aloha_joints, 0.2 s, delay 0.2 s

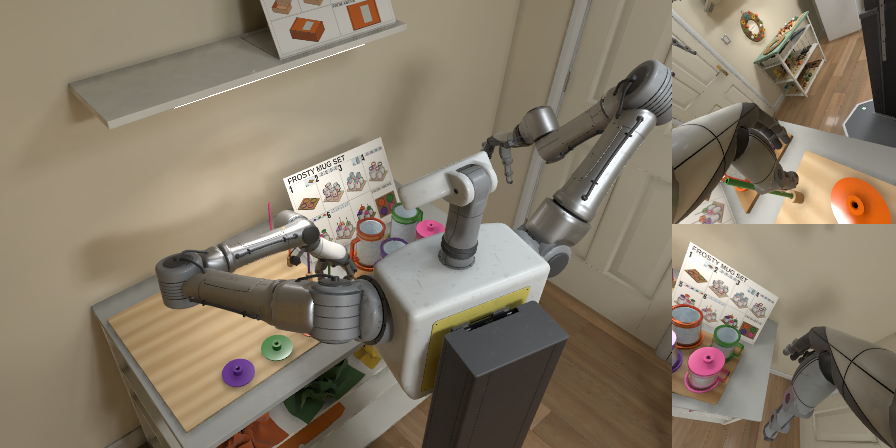R joints -3 145 -31 131 46 -3 88, 489 -465 386, 0 0 -100, 100 0 0, 104, tips 9 -10 133, 25 112 135, 7 113 135, -11 113 131. L joints 60 53 -72 123 94 -52 -39, 470 56 162, 2 -5 -100, 36 93 -4, 45, tips 14 -20 134, 25 -81 136, 7 -81 136, -11 -43 71. Torso joints 811. Base. Camera -547 536 1320, 69 -33 -64, -42 -91 1
[1.052, 0.922, -1.248, 2.151, 1.636, -0.907, -0.673, 0.43, 0.014, -0.020, 0.134, 0.025, -0.081, 0.136, 0.007, -0.081, 0.136, -0.011, -0.043, 0.071, -0.052, 2.536, -0.545, 2.293, 0.805, -0.045, 1.536, 1.00, 0.009, -0.010, 0.133, 0.025, 0.112, 0.135, 0.007, 0.113, 0.135, -0.011, 0.113, 0.131, 0.811, 0.000, 0.000, 0.000]

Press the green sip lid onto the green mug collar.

[0.928, 1.121, -1.216, 2.185, 1.755, -0.919, -0.942, 0.43, 0.014, -0.021, 0.135, 0.025, -0.082, 0.135, 0.007, -0.082, 0.135, -0.011, -0.043, 0.071, -0.053, 2.536, -0.544, 2.293, 0.805, -0.046, 1.536, 1.00, 0.009, -0.010, 0.133, 0.025, 0.112, 0.135, 0.007, 0.113, 0.135, -0.011, 0.113, 0.131, 0.811, 0.000, 0.000, 0.000]
